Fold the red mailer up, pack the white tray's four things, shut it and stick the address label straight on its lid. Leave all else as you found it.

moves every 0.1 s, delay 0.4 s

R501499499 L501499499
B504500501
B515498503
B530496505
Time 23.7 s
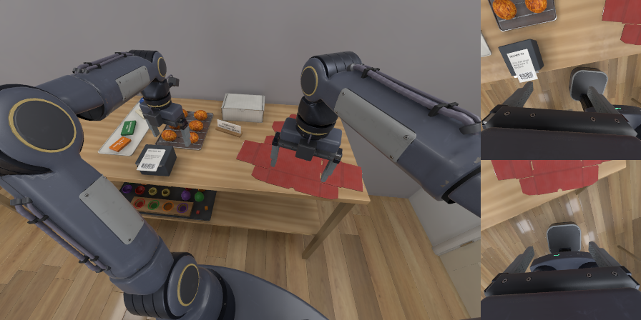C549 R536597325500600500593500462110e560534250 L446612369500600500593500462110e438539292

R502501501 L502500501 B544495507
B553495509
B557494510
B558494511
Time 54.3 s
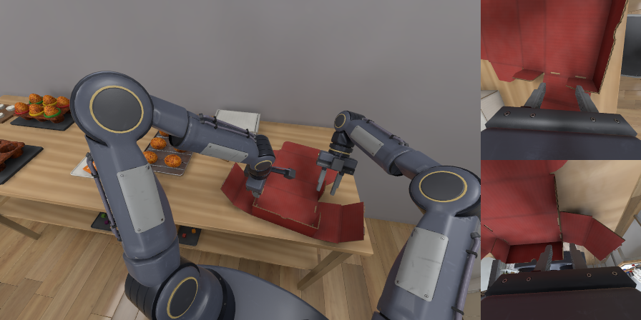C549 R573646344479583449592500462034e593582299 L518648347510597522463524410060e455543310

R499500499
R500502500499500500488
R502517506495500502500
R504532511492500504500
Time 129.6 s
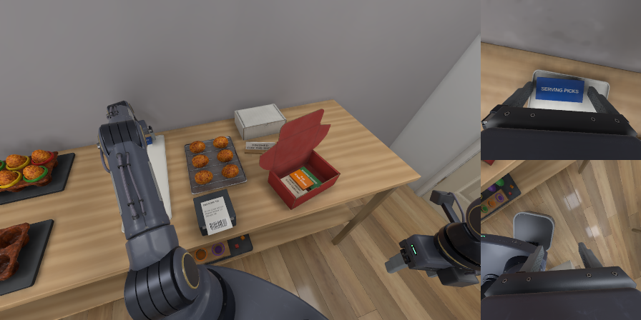C549 R591621276503600500599497490069e580541201 L383665423487594532592500539110e428586340

hold
L500498498500500500497
hold
L500499499500500500497
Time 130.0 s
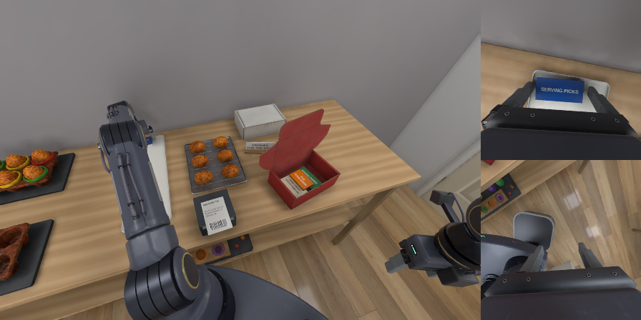C549 R591621276503600500599497490069e580541201 L383665423487594531592500539110e428586340

hold
L501499499500500500497
hold
L501498499500500500497
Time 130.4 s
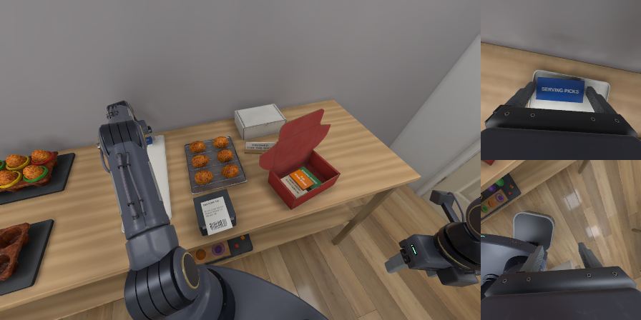C549 R591621276503600500599497490069e580541201 L383665423487594531592500540104e428586340

hold
L500499499500500500497
hold
L500499499500500500497
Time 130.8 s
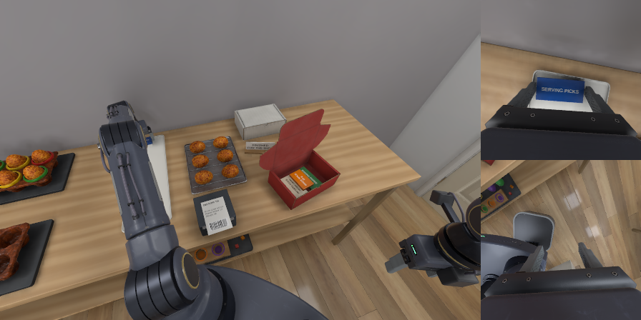C549 R591621276503600500599497490069e580541201 L383665423487594531592500540095e428586340

hold
L500499499501500500497
hold
L500499498500500500500
hold
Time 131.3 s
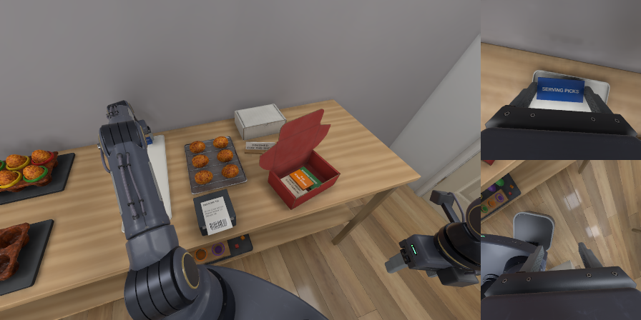C549 R591621276503600500599497490069e580541201 L383665423487594531592500540094e428587340

L501499499
L501498499
L501493497
L502487495
L502484495
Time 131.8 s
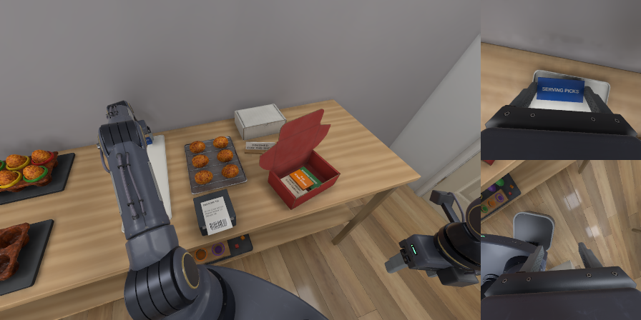C549 R591621276503600500599497490069e580541201 L383665423487594531592500540094e428586340

L502484495
L502490496
hold
hold
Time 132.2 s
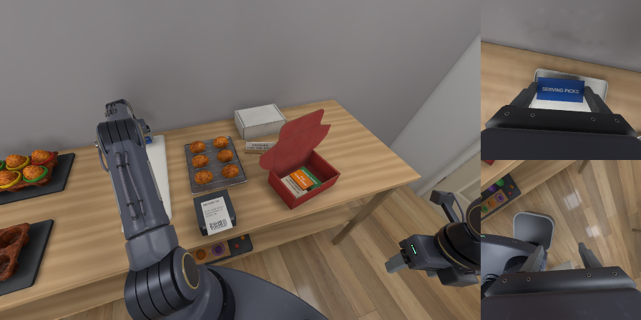C549 R591621276503600500599497490069e580541201 L383662422487594531592499540094e429584339

hold
L504480489
L508461478
L511453469
L515460465
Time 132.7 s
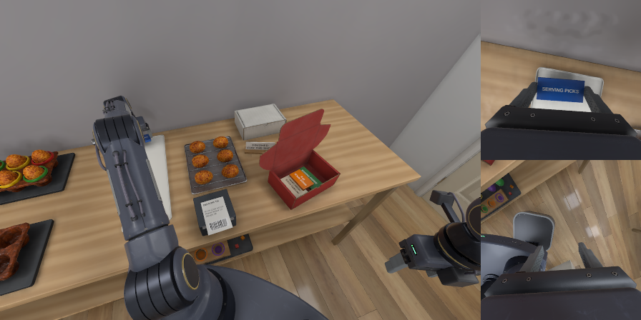C549 R591621276503600500599497490069e580541201 L384659421487594531592499540094e429581338

L523469464
L532478464500499500500
L539486466
L544493469499499500500
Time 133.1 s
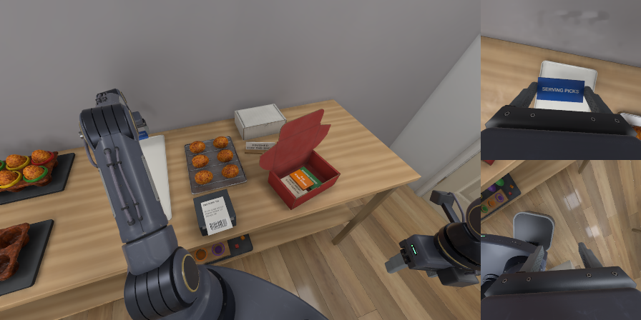C549 R591621276503600500599497490069e580541201 L386647414487594532592499539094e432567331

L545497472499499500500
L545498473499499500500
L547498472500499500500
L547498472500498500500
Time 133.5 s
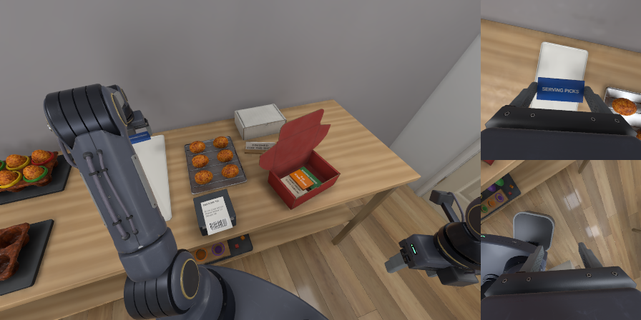C549 R591621276503600500599497490069e580541201 L399637399486594532592499540094e439550316

L546498472
L547498472
L545499473500499499500
L546499472
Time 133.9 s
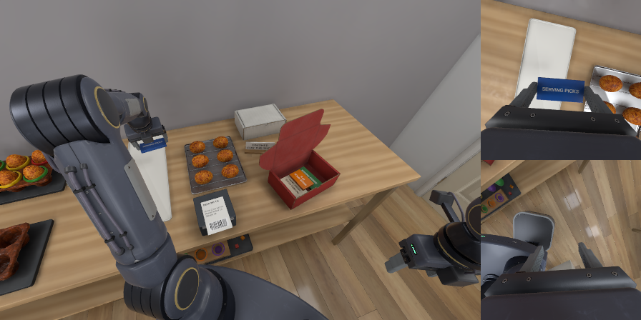C549 R591621276503600500599497490069e580541201 L421636386485594532591500542094e445540301

L546498472499498500500
L547498472
L546499473
L546499473500499499500
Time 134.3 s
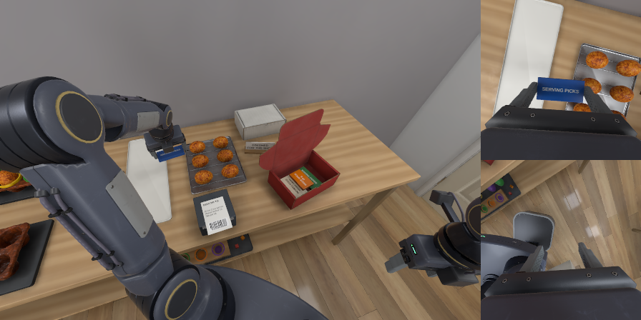C549 R591621276503600500599497490069e580541202 L440636375485594531590500543094e444537291

L546499473500498499500
L545499473
L545499472500499500500e513497499
L546498472500499500500
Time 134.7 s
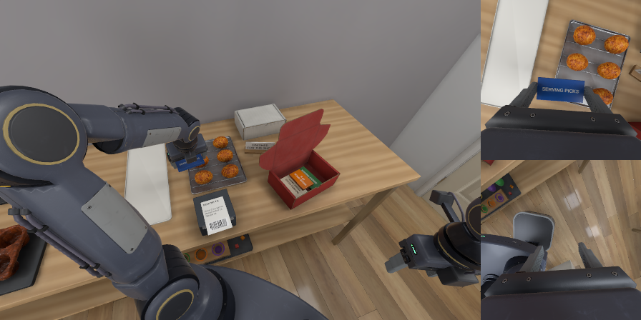C549 R591621276503600500599497490069e580541202 L460635363484594531589500545094e443536286

L547498472
L545499473499499499500
L546499474499498499500
L547499477
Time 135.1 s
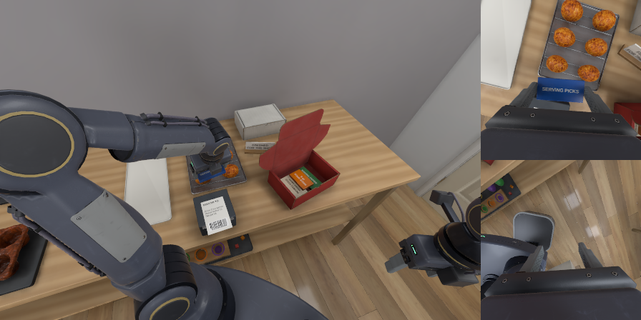C549 R591621276503600500599497490069e580541202 L477635354484594531589500546094e446535286

L548499484500499500500
L551499494
L549499508500499500500
L547500518
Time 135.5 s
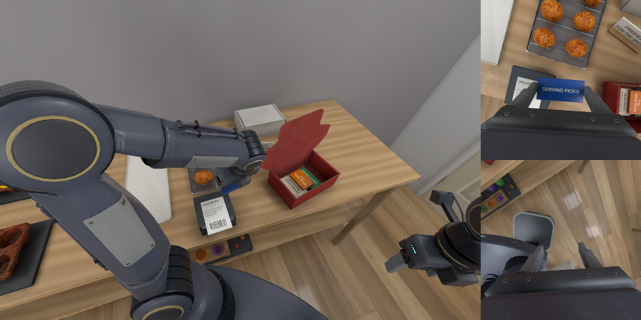C549 R591621276503600500599497490069e580541202 L497634342484594530588500548094e455534287

L546500525500499499500
L544499528
L542499529
L542500529
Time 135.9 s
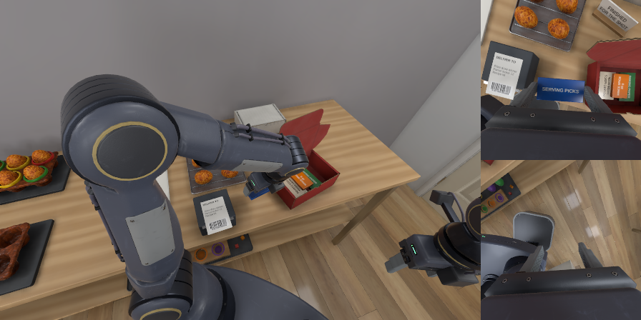C549 R591621276503600500599497490069e580541202 L518634340483594530587500549094e473535289

L544501529
L543504528
L537515524
L529528520
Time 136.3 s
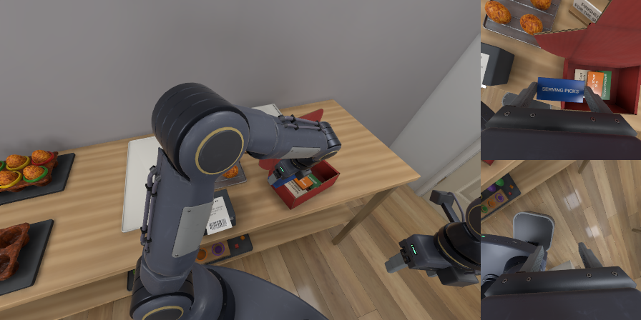C549 R591621276503600500599497490069e580541201 L540634353483594529586500550094e495544298

L516540511
L505548504
L499541500
L498528500500500500514
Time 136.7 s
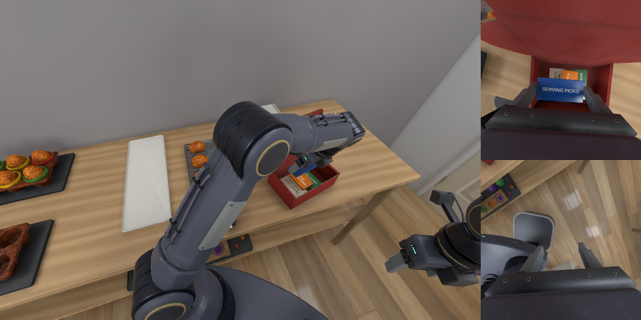C549 R591621276503600500599497490069e579541201 L558639364483594529586500550094e509556306

L498514500
L499504500
hold
hold
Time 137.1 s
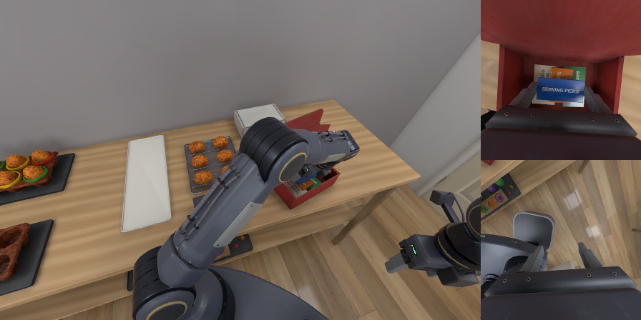C549 R591621276503600500599497490069e579541201 L561657366483594529586500550094e515564309

L499499499
hold
hold
hold
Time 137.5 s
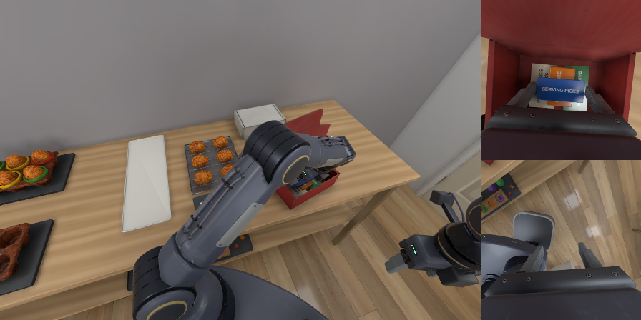C549 R591621276503600500599497490069e579541201 L561659366483594529586500550106e516565309

hold
hold
L497499500
hold
L497500500
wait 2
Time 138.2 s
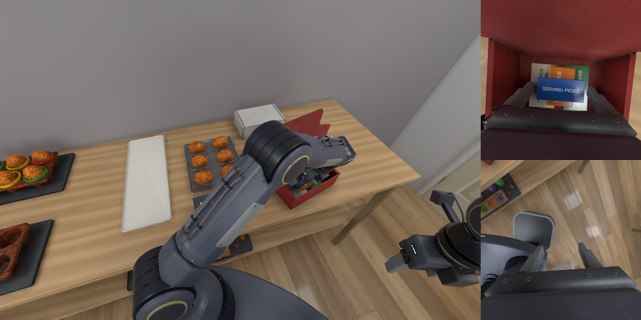C549 R591621276503600500599497490069e579541201 L561659366483594529586500550108e516564309

hold
R496498503501497501500 L500489497
R494496507502494502500 L501480495
R494495508503493502500 L502475494
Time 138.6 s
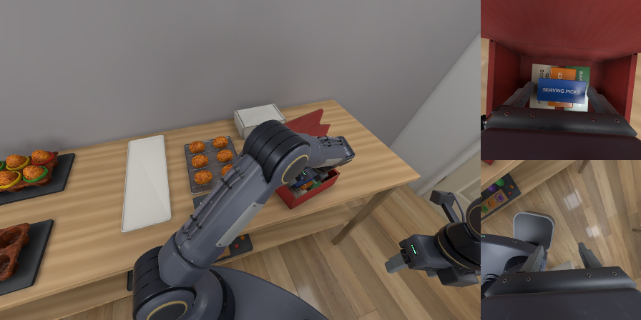C549 R591621276503600500599497490069e579541201 L560659366483594529586500550108e516564309

R494495508503493501500 L502476495
R494495508503493501500 L503476495
R493495508503492502500 L502476494
R493495508503492502500 L501477494
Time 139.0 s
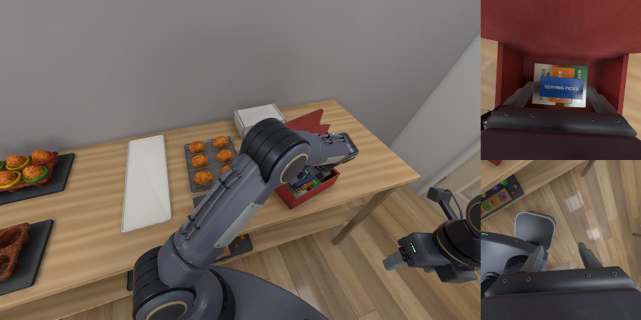C549 R590620278501600502600499495069e580541202 L561654365483594529586500550108e515562308

R493495508502493502500 L501476494
R494495508502493502500 L500477493
R494495508503493502500 L497478492
R493495508503493502500 L493479490501502499500
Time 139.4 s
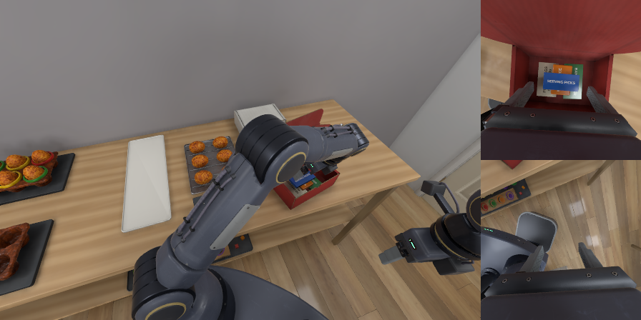C549 R587618282498600506600502506069e580541202 L562644363483594529586500550108e512559305

R493495507503493501500 L490481488501505499500
R493495507503492501500 L486484487502510498500
R494495508503492502500 L483489486503516498500
R494495508503493502500 L482492485503519497500
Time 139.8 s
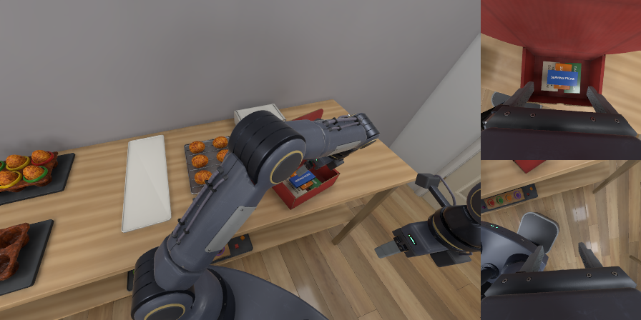C549 R585616286494599510598504518069e581541204 L561634359483594530587500549108e508553301

R493495508503493502500 L481494485503519497500
R493495508503493502500 L480495486503519497500
R494496508503493502490 L481496486503519497460
R494496508503492501500 L480495485503518497460
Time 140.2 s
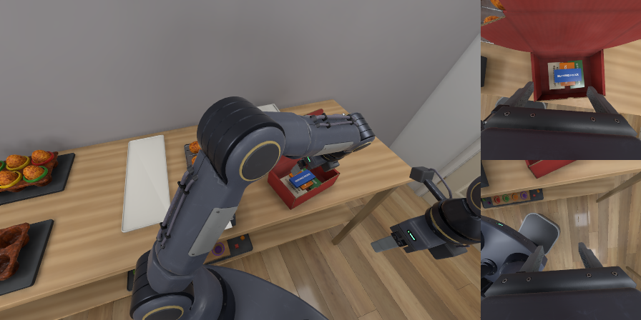C549 R583615289491599512596506528069e581540205 L556629354491593535594496533108e500546297

R494495508503492501500 L480495485503518497460
R494495508503493502500 L480495485504519497500
R494495507503493502500 L480496486504519497460
R494495507503493502500 L480496486503519497460
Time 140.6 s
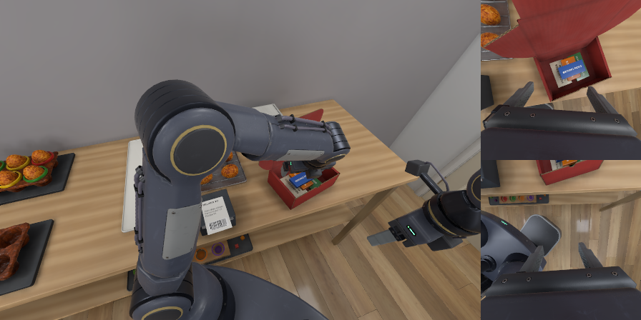C549 R581613293486598516592507540069e582540207 L548627347508591540599490502108e481537292

R494495507503493501500 L481496486503518498468
R494496508503493501500 L481496486503518498500
R494495508503492502500 L481496485503519497500
R494495508502492502500 L480495485503519497500
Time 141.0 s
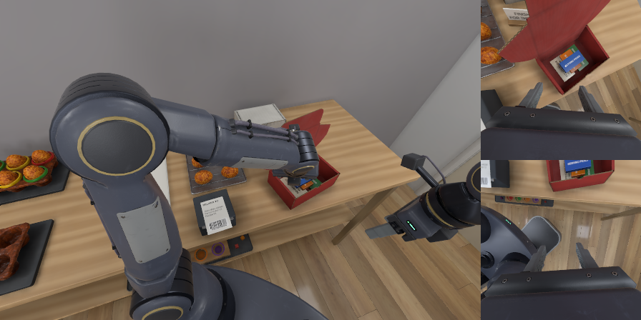C549 R579611296482597518587507549059e582539209 L540626342522589541596486477065e468535290

R494495507502493502500 L480495486503519497500
R494495508503493502500 L479496487503519497500
R494496508503492502500 L479496488503519497500
R494496508503492502500 L478495492504519498500
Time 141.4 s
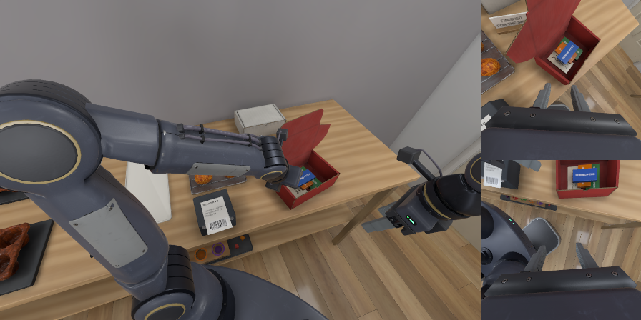C549 R577609300477595519581507558059e582539212 L533624336537585537586485451040e452534287

R494495507503493502500 L477495497504519498500
R494495507503493502500 L477496502503520497500
R495496508503493502500 L478496506503520497500
R495495509503493502500 L480496510504520497500
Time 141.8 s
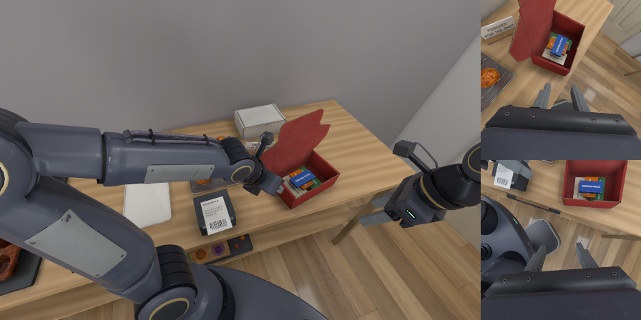C549 R574608304472594520574507567059e583538215 L524622331549582529568484429040e437537281

R495495508503493501500 L481496512504520498500
R494495507503492501500 L482496514504520497500
R494495507503492502500 L482496514504520497500
R495496508503493502500 L482496515504520497500
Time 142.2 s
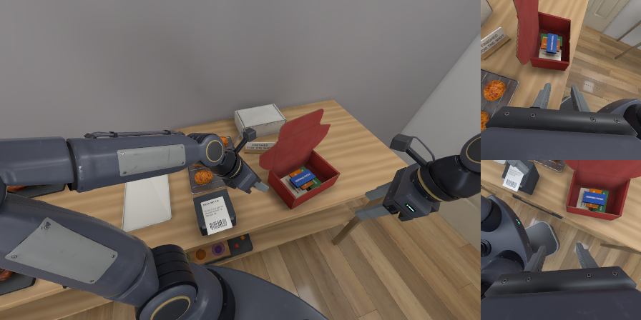C549 R572606307468592521566506575059e583537218 L515621333559578517545485412040e429539275

R495496508503493502500 L483497514504519497500
R495495508503493502500 L482497514504519497500
R494495507503493502500 L482497514504519497500
R494496507503492502500 L482497515504519498500
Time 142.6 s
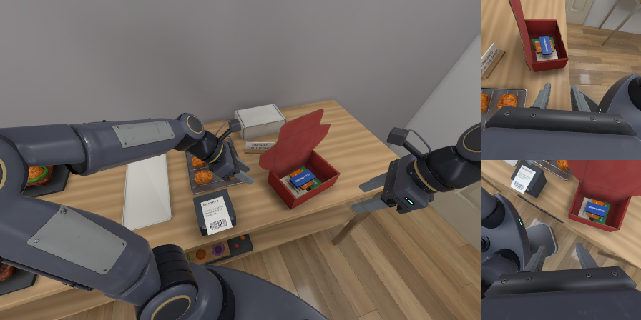C549 R570604311463590521556504583059e583537223 L506619340566575501514489402040e434537279

R495496507503492502500 L482497515504519498500
R495495507503493502500 L482496514503519497500
R495495507502493502500 L483496512503518497500
R497497504501496501500 L490498507502511498500
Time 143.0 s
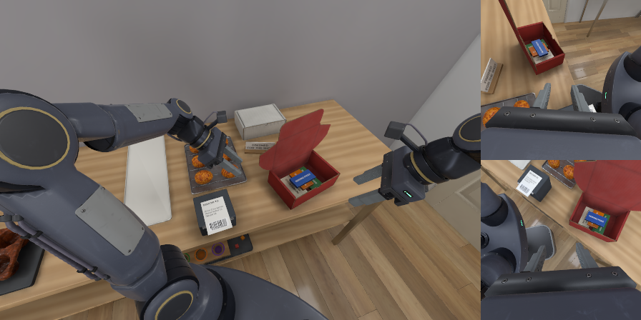C549 R568602314458589520548502588059e582536225 L499618346568572488489494401040e441536285

hold
hold
L500499498
hold
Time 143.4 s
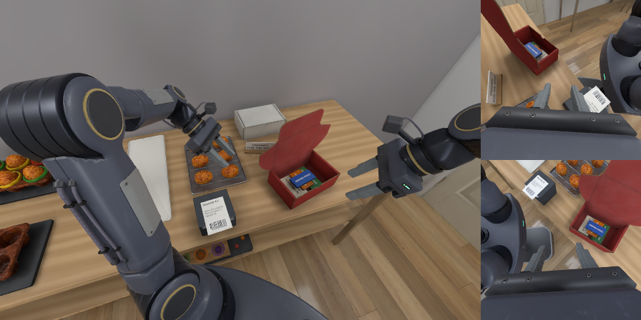C549 R566601318454587518538501593059e582536230 L492617352566571473463499407040e451538298

hold
R500500498
R501500498 L501500499
hold
hold
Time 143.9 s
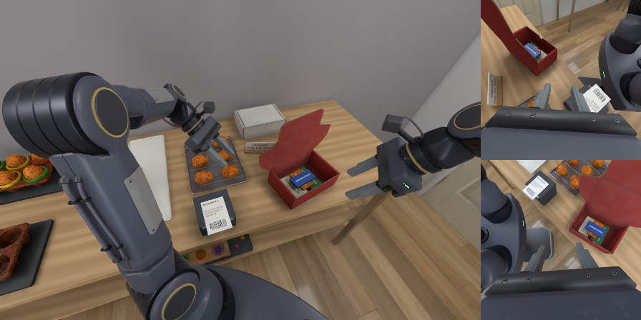C549 R566600318454587518538500593059e582536230 L492617352566570473463499407040e451538298

hold
hold
B500496504
B501488512
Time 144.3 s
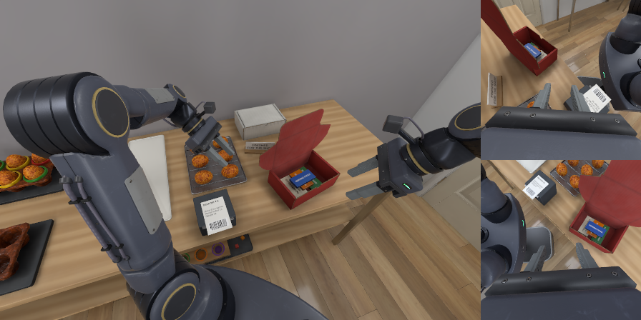C549 R566601318454587518538501592059e582536230 L492617352566571473463499407040e451538299

B502479522
B504470531
B505463539
B506456547
B507450553
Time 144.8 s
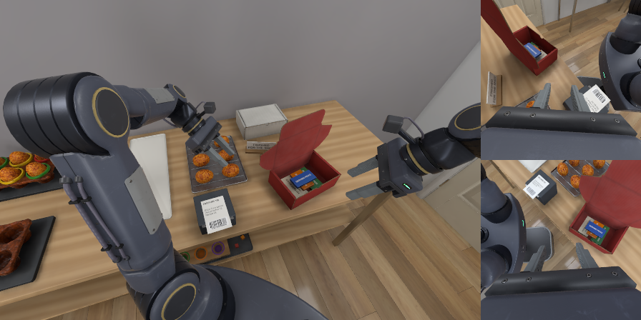C549 R566601318454587518538500592059e583536230 L492617352566570473463499407040e452538298

B508444559
B509439564
B510435569
B510431573
